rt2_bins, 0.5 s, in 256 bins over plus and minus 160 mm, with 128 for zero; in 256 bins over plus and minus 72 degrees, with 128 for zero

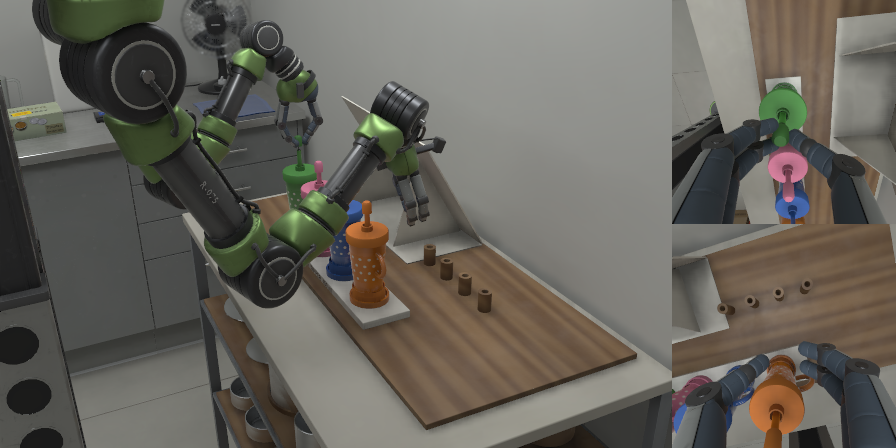R 584 -37 1113, 21 -3 -98, -18 -98 -1, 32, tips 0 -25 145, 12 24 146, -12 24 147. L 513 347 1152, -2 -1 -100, 98 -18 -2, 8, tips 0 12 146, 12 -14 146, -12 -11 147. Base. Camera -38 -1155 1698, 35 83 -43, 91 -40 -4

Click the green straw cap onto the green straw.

0 128 128 128 128 128 128 191 128 128 128 128 128 128 128 128 128 128 127 116 128 128 128 255 128 128 128 128 128 128 128 128 128 128 128 128
